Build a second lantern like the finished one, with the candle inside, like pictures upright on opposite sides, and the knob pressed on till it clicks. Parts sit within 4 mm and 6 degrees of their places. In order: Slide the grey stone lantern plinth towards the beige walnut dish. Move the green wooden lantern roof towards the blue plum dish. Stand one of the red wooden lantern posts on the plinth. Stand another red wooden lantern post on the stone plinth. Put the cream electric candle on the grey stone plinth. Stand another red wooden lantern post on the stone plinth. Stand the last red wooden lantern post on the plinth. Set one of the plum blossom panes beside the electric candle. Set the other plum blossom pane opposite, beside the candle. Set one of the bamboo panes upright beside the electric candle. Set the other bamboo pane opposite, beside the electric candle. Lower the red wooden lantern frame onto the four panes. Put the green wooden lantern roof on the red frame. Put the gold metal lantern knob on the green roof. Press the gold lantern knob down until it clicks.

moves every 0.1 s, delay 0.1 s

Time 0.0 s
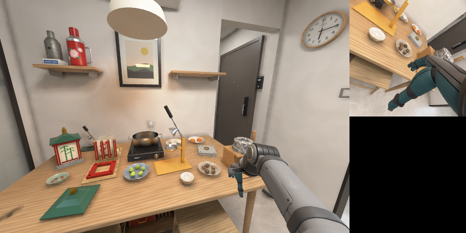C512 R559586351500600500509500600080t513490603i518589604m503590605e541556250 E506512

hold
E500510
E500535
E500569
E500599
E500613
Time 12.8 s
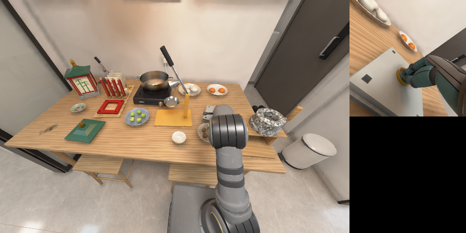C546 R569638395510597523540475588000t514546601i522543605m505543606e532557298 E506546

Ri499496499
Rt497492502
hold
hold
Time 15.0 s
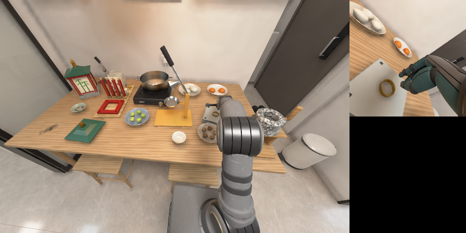C546 R568621394509597521538477589011t510527604i524551608m504551607e535552291 E506546

R475476450494491502500t501488500i498512498m501512499
R470477447493490502500t501496500i498506498m501504499
R466480448492490503500i498503499
R461483449491490503500t501500500i498501499
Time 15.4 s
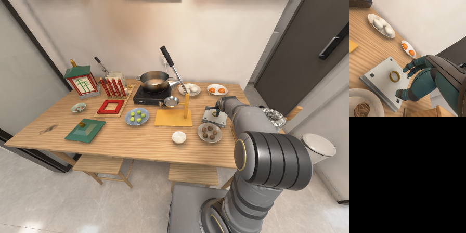C546 R559614377505599516529484594041t510512604i522566606m504566606e538544274 E506546

R456487452491490502500
R453490455491490502500t501501501
R454494460492490501500t501501501m501500499
R458497467493491502500t501501501i499499500
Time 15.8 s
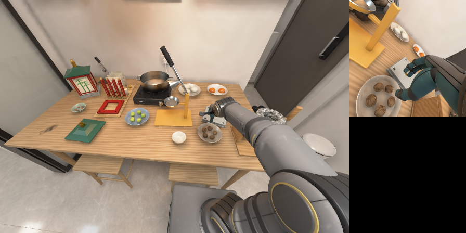C546 R544609360501600506518493598041t511512604i521566605m504566606e546542257 E506546

R467499476495493501500t501501500
R477500485496496501500
R489500493
hold
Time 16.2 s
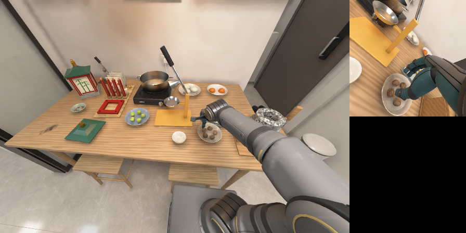C546 R533609351500600501510499600040t512513604i520566605m505566605e549543250 E506546

R500500500
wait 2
B500501500
B500506500
B500513500
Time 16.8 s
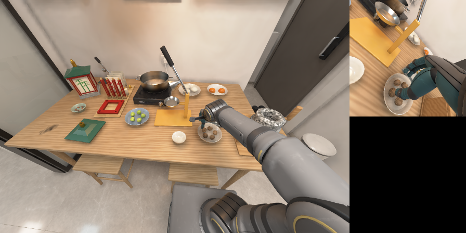C546 R532609351500600500510500600040t512513604i520566605m505566605e549543250 E506546

B500520500
B500527500
B499533500
B499540500
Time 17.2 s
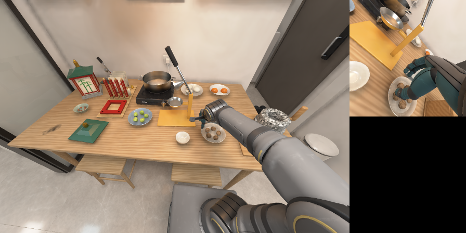C546 R532609351500600500510500600040t512513604i520566605m505566605e548543250 E506546

B499546500
B500552500
B500557500
B500562500
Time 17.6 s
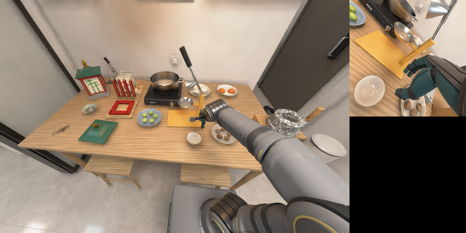C546 R532609351500600500510500600040t512513604i520566605m505566605e548543250 E506546

B499567500
B499570500
B499573500
B500576500
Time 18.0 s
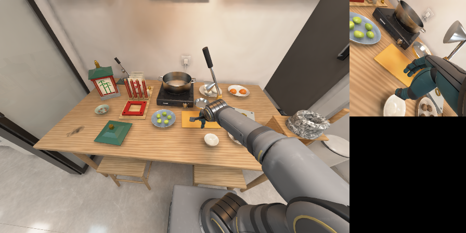C546 R533609351500600500510500600040t512513604i520565605m505566605e549543250 E506546

B499578500
B499580500
B499580500
B500581501
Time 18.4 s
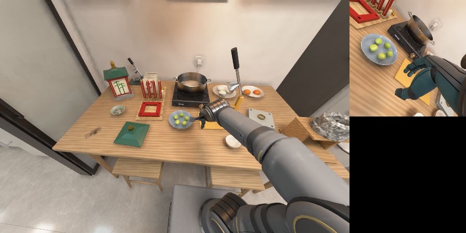C546 R533609351500600500510500600040t512513604i520566605m505566605e549543250 E506546

B499580501
B499579500
B499577500
B500574500
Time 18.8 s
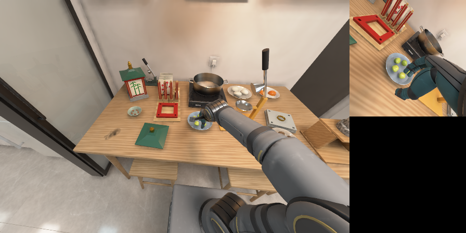C546 R533609351500600500510500600040t512513604i520565605m505566605e549543250 E506546

B499571500
B499568500
B499564500
B500559500
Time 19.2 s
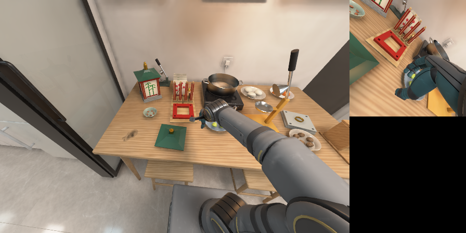C546 R533609351500600500510500600040t512513604i520565605m505566605e549543250 E506546

B500554500
B500549500
B500543500
B500536500
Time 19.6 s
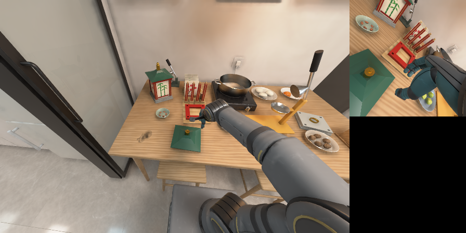C546 R533609351500600500510500600040t512513604i520565605m505566605e549543250 E506546

B499529500
B499523500
B500516500
B500509500
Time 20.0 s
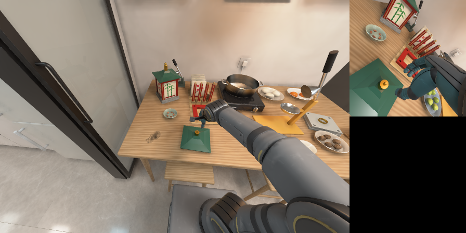C546 R533609351500600500510500600040t512513604i520565605m505566605e549543250 E506546

hold
hold
hold
hold
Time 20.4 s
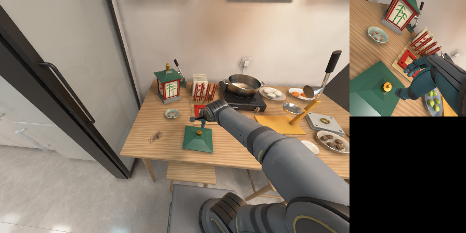C546 R533609351500600500510500600040t512513604i520565605m505566605e549543250 E506546

R500501501500503500500t500498500i500502500m500502500
R501502501500506500500
R501503501500512500500
R501505501500516500500
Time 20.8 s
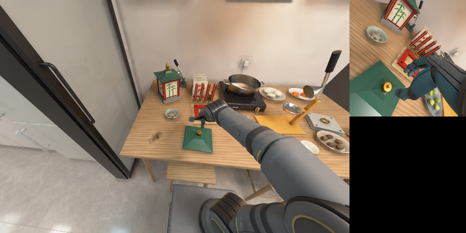C546 R533609351500600500513500599042t512512604i520567605m505567605e548543250 E506546

R500506501500521500500
R500507501500522500500
R501506501500523500500
R501507501500523500500
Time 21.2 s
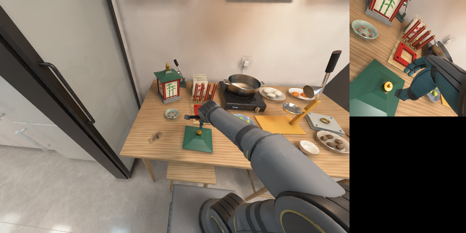C546 R533611351500600500535500594043t512512604i520567605m505568605e545543252 E506546

R501507501500523500500
R500507501500522500500
R501506501500522500500
R501507501500522500500
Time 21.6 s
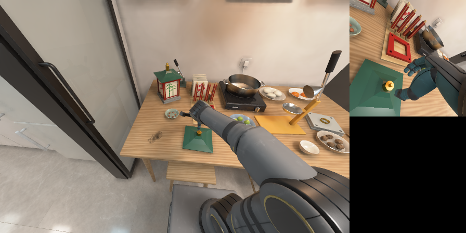C546 R533614351500600500559500581043t512512604i520567605m505568605e542542257 E506546

R501507501500523500500
R500507501500523500500
R500506501500523500500
R501507501500522500500
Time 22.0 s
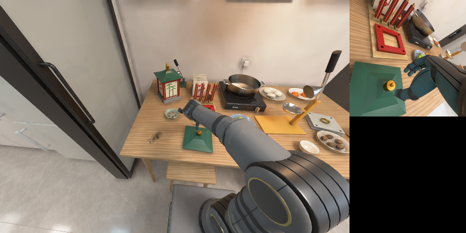C546 R533616351500600500579500561043t512512604i520567605m505568605e538542263 E506546

R501507501499519500500
R501508500499516500500
R500510500500511500500
R501511500500506500500
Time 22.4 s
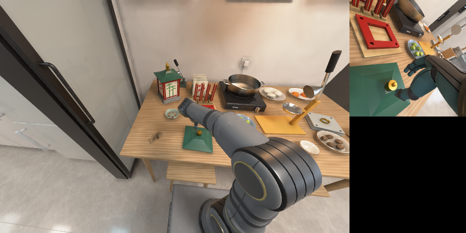C546 R533618351500600500591500540043t512512604i520567605m505568605e535544270 E506546

R501509500
hold
R501501500500500500500
hold
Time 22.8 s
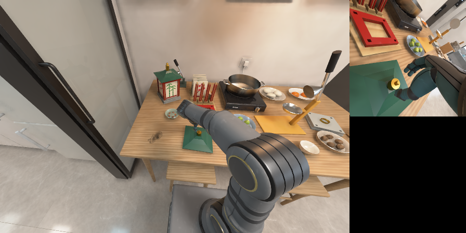C546 R533622351500600500594500535043t512512604i520567605m505568605e535544272 E506546

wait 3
R500505501
R499511501
R499520501
R500524500
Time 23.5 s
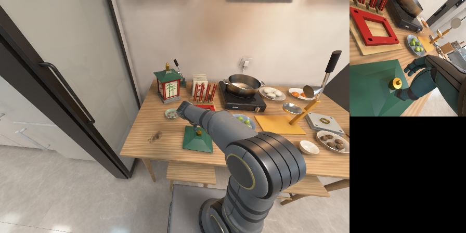C546 R533624352500600500594500535043t512512604i520567605m505568605e534544273 E506546

R500523500
R501516500
R501508500
R501503500
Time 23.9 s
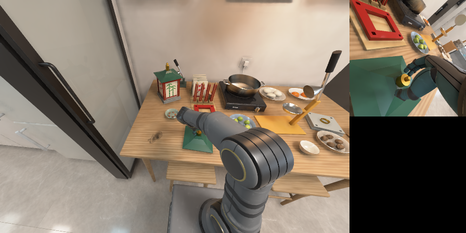C546 R532631351500600500594500535043t512512604i520567605m505568605e533545276 E506546

hold
hold
Rt501503500i500497500m500497500
Rt501505500i500495500m500495500
Ri500495500m500495500
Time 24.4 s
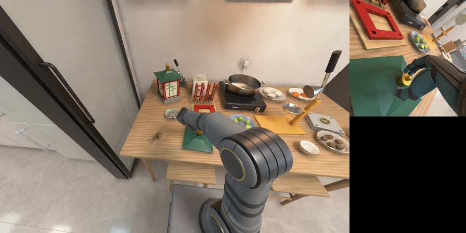C546 R532632351500600500594500535041t512513604i520566605m505566605e533545276 E506546

Rt500504500i500495500m500495500
Rt500504500i500495500m500495500
Ri500495500m500495500
Rt500504500i500495500m500495500
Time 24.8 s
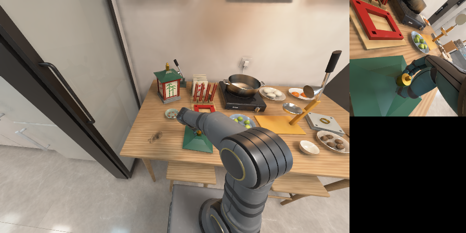C546 R532632351500600500594500535029t513518604i520560605m505560605e533545276 E506546

Rt500504500i500495500m500495500
Rt500504500i500499500m500495500
Rt500504500i500501500m500495500
Rt500503499i500497499m500498499
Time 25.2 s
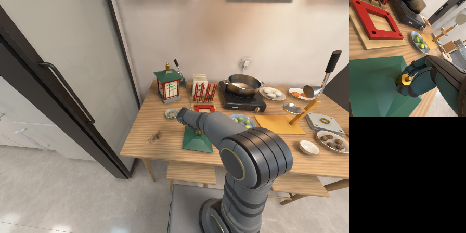C546 R533632351500600500594500535022t513521605i520557606m505555606e533545276 E506546

Rt500509498i499493499m500496498
Rt501512497i499492498m500494497
Ri499494499
R501499500t501513497i499493499m499493498
R501493500
R501487500i499493498
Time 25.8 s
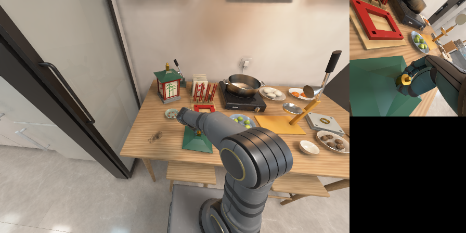C546 R533632351500600500594500535019t513522604i520554606m505554605e533545276 E506546

R500483501t501514496
R500484500
R500488500t501515496m500493497
Rt501516495i499492497
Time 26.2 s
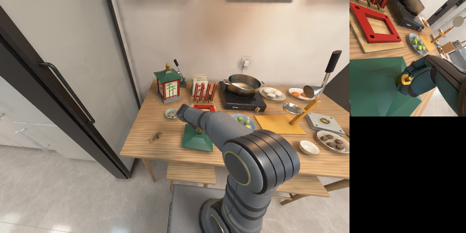C546 R532627351500600500594500535019t513522604i520554606m505554606e533545274 E506546

Rt501518494i499491497m500492496
hold
Rt501517495
R502498500
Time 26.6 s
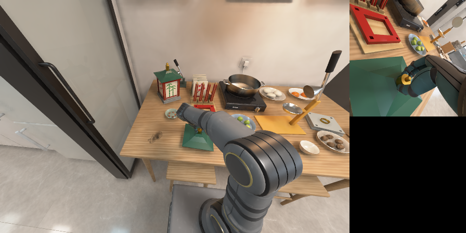C546 R532626351500600500594500535018t513523604i521554605m505554605e534544273 E506546

R507494499
R515487498
R527476495500499500500
R539466492
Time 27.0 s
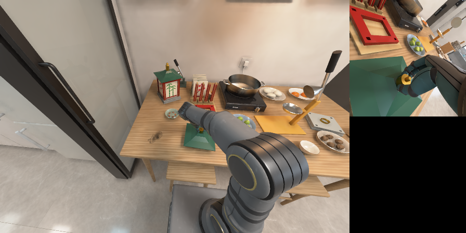C546 R535623351500600500594500535019t513523604i521554605m505554605e535544272 E506546

R548460489501499500500
R553460488
R556464488501499500500
R559468488500498499500
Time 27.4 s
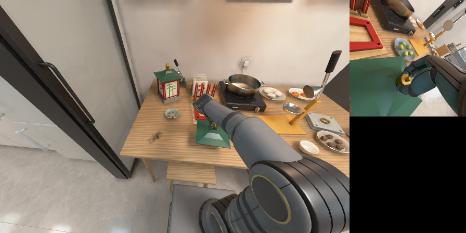C546 R552610347500600501593500537019t513523604i521554605m505554605e540542262 E506546

R561474487
R563478486
R564484486500499500500
R565489486501498500500
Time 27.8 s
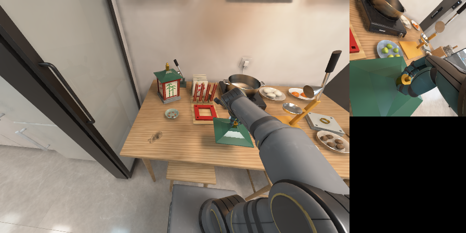C546 R573601343500600501592499538019t513523604i521554605m505554605e543542253 E506546

R566494486
R566497486
R566499486500499499500
R566499486500498499500
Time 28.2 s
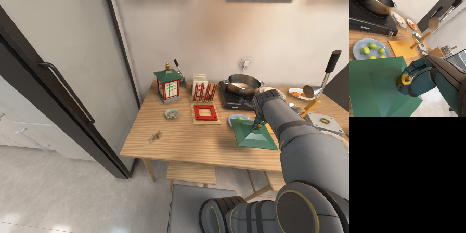C546 R596599338500600502592500540019t513523604i521554605m505554605e545543251 E506546

R566500486
R565501487501498499500
R561510488
R553522489
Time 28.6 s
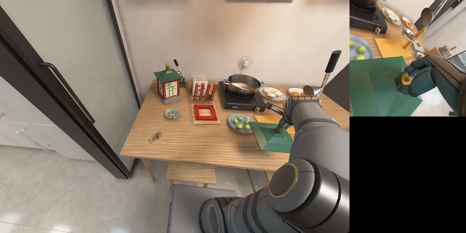C546 R619600333500600502591499542019t513523604i521554605m505554605e546542258 E506546

R537540492
R521553496e504506534
R508560499500499500500e504507530
R502557500
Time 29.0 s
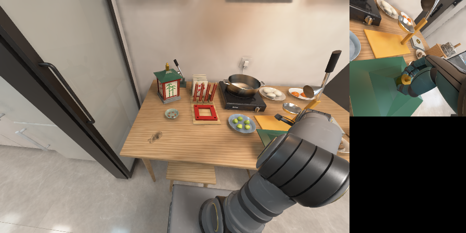C546 R631614330501600502591499542019t513523604i521554605m505554605e547544271 E506546

R500546500
R499533500
R499521500
R499513500
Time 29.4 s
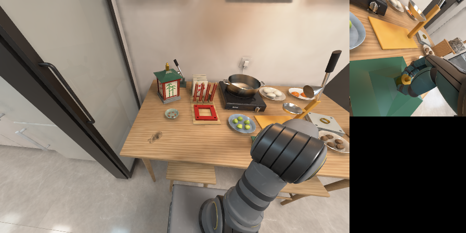C546 R632629330501600502590498543019t513523604i521554605m505554605e550546279 E506546

hold
R500502501
hold
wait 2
R500501500t501513496i498493498m500494498
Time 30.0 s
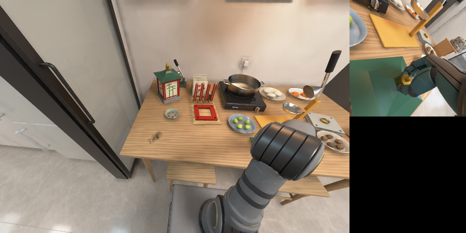C546 R632632330501600502590498543019t513522604i520554605m505554605e550547280 E506546

Rt500504499i499498499m500498499
R500500500t500499500i500501500m500501500
Rt500499500m500501500
Rt500498500i500502500m500502500
Rt500498500i500502500m500502500
Rt500495500i500507500m500506500
Rt500493500i500508500m500508500
Rt500495500
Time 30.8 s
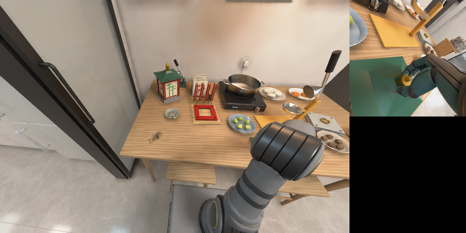C546 R632632330501600502590498543029t513518604i520560605m505559605e550547280 E506546

hold
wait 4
R500498500
R500497500
R500493501
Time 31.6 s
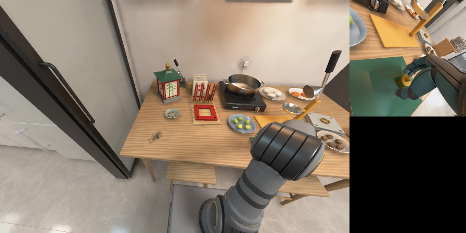C546 R632632330501600502590498543038t512514604i520564605m505564605e550547280 E506546

R499484503501501500500
R495475507502501501500
R486476517505502502500
R477482529509504504500
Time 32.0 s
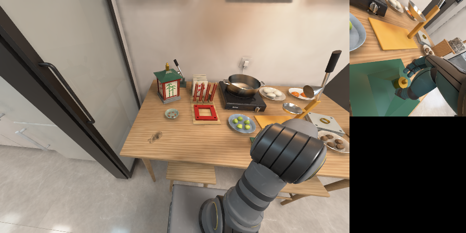C546 R631627331500600504591498542038t512514604i520564605m505564605e549546278 E506546

R469490541512506506500
R464493547515507507500
R461495550516507506500
R460496550516507506500
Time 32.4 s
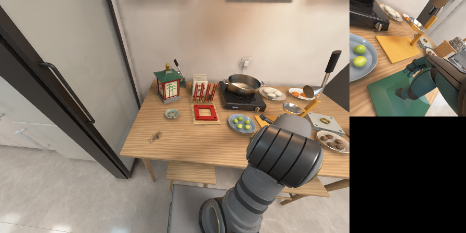C546 R621622344495599516593499537038t512514604i520564605m505564605e545545277 E506546

R460496550516507506500
R460496551517507506500
R460496551517507505500
R460496551517507504500
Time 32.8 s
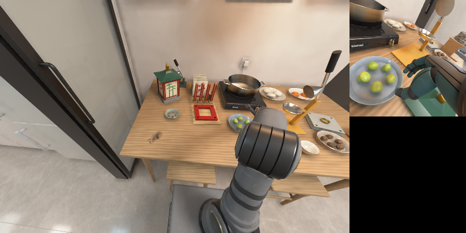C546 R607620362490593536596499528038t512514604i520564605m505564605e540546281 E506546

R460496551517507504500
R460497550517507504500
R460498550517507504500
R460499550517507503500
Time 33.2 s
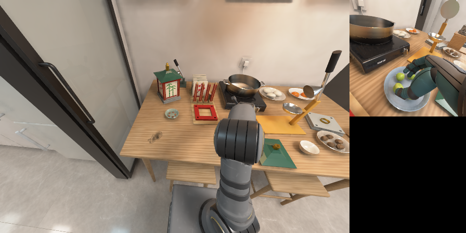C546 R593618380490583555598499519038t512514604i520564605m505564605e531551288 E506546

R459502551518506503500
R459506551518506502500
R461513550517507502500
R462518549517507501500
